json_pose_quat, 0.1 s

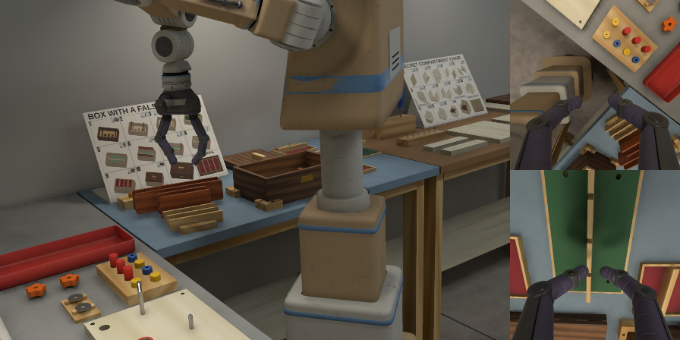R 175 -713 898, 0 0 -100, -79 61 0, 14, tips 0 -17 145, 0 14 145. L 289 238 1075, 0 0 -100, 100 3 0, 34, tips 0 26 146, 0 -25 147. Base. Camera -277 1333 1381, 34 -90 -27, -94 -33 -7
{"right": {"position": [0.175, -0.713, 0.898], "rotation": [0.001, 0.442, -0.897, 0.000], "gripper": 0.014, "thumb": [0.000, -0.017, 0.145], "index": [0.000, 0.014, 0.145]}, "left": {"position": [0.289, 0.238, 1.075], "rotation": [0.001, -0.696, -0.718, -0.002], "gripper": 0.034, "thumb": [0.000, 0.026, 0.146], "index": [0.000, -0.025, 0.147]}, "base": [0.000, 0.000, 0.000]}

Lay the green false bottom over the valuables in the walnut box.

{"right": {"position": [0.175, -0.713, 0.897], "gripper": 0.018, "thumb": [0.000, -0.019, 0.146], "index": [0.000, 0.018, 0.146]}}
